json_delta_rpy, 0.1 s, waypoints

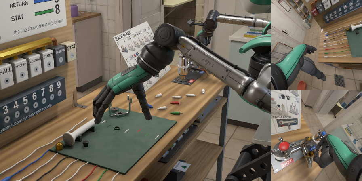R 501 -599 140, 0 0 -100, 58 -82 0, 0, tips 17 36 106, 19 53 107, 6 44 67, -10 41 59, -22 40 54. L 312 494 274, 1 0 -100, -88 -47 -1, 96, tips 15 12 123, 21 -106 124, 4 -106 125, -13 -107 122, -28 -104 102. Base. Camera -103 1175 648, 46 -81 -36, -87 -49 0

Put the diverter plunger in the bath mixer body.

{"right": {"position": {"x": -1.8, "y": -0.9, "z": -9.3}, "rotation": {"roll": -0.1, "pitch": -0.2, "yaw": 0.2}, "thumb": {"thumb_x": 0.2, "thumb_y": 2.2, "thumb_z": -1.1}, "index": {"index_x": -0.2, "index_y": -2.0, "index_z": -1.2}, "middle": {"middle_x": -0.1, "middle_y": -0.4, "middle_z": 0.0}, "ring": {"ring_x": -0.2, "ring_y": 0.2, "ring_z": -0.1}, "little": {"little_x": 0.4, "little_y": -0.1, "little_z": -0.2}}, "left": {"position": {"x": 0.2, "y": 0.0, "z": 0.2}}, "base": {"forward": -0.1, "left": -0.7, "turn_left": 0.0}}
